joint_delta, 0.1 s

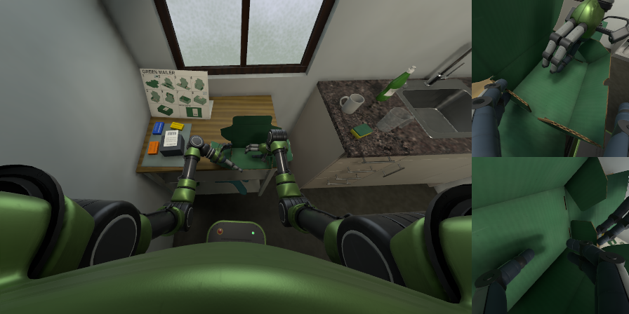R joints -6 12 82 6 -92 -74, 557 -64 41, 12 71 -70, 11 69 72, 49, tips 0 -34 145, 12 33 147, -12 33 147. L joints 0 7 82 63 -106 17, 521 30 75, 37 -72 -59, -88 -48 3, 126, tips 0 104 126, 12 -73 146, -12 -71 147. Torso joints 678. Base. Camera 93 4 864, 47 2 -88, 4 -100 0

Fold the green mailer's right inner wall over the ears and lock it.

R502500486501511497531t500469499i500500499m500500499 L497495494463493448500t500500500i500504502m500496499 T499 B500500500
